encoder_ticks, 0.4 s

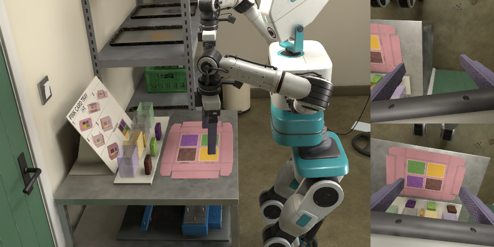R joints 141 4 -103 73 -39 98 -113, 372 27 364, 0 0 -100, 0 100 0, 128. L joints 2 117 17 94 125 -100 23, 367 445 305, 7 -10 -99, -17 98 -11, 128. Torso joints 322. Base. Camera 279 1680 1003, 11 -88 -46, -99 -9 -7
3657,2088,877,2883,1610,3160,766,128,2066,3385,2243,3118,3469,913,2309,128,322,0,0,2048

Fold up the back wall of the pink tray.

3657,2089,877,2885,1609,3159,767,128,2232,3287,2091,3156,3458,940,2388,128,323,0,0,2048
